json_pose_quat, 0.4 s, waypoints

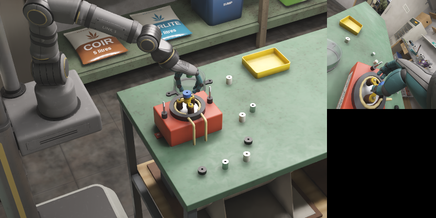R 416 -272 137, 0 0 -100, 87 -50 0, 27, tips 12 19 105, 20 59 105, 5 58 105. Base. Camera -146 -1448 1173, 28 70 -65, 91 -41 -5
{"arm": {"position": [0.416, -0.272, 0.137], "rotation": [0.000, -0.866, -0.499, -0.001], "gripper": 0.027, "thumb": [0.012, 0.019, 0.105], "index": [0.020, 0.059, 0.105], "middle": [0.005, 0.058, 0.105]}, "base": [0.000, 0.000, 0.000]}

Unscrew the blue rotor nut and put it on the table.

{"arm": {"position": [0.411, -0.307, 0.136], "rotation": [0.000, -0.866, -0.500, 0.001], "thumb": [0.012, 0.020, 0.104], "index": [0.020, 0.059, 0.106], "middle": [0.005, 0.059, 0.105]}}
